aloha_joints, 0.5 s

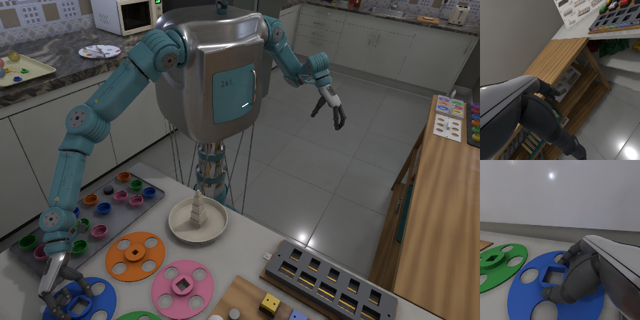R joints -13 53 3 47 -16 15 140, 338 -707 857, 69 24 -68, 33 -94 0, 31, tips 16 15 124, 16 78 125, 6 44 70. L joints 3 44 -3 144 32 -96 36, 360 283 1053, 0 0 -100, -100 0 0, 96, tips 15 12 123, 21 -106 124, 4 -106 125. Torso joints 422. Base. Camera 842 -706 1632, -54 58 -61, 69 72 8
[0.059, 0.768, -0.050, 2.510, 0.557, -1.668, 0.624, 1.00, 0.015, 0.012, 0.123, 0.021, -0.106, 0.124, 0.004, -0.106, 0.125, -0.234, 0.934, 0.052, 0.819, -0.282, 0.253, 2.439, 0.32, 0.016, 0.015, 0.124, 0.016, 0.078, 0.125, 0.006, 0.044, 0.070, 0.422, 0.000, 0.000, 0.000]

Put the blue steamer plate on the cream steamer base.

[0.057, 0.768, -0.048, 2.511, 0.558, -1.667, 0.624, 1.00, 0.015, 0.012, 0.123, 0.021, -0.106, 0.124, 0.004, -0.106, 0.125, -0.442, 1.016, 0.132, 1.025, -0.235, 0.224, 2.473, 0.16, 0.016, 0.035, 0.121, 0.017, 0.057, 0.121, 0.006, 0.044, 0.064, 0.422, 0.000, 0.000, 0.000]
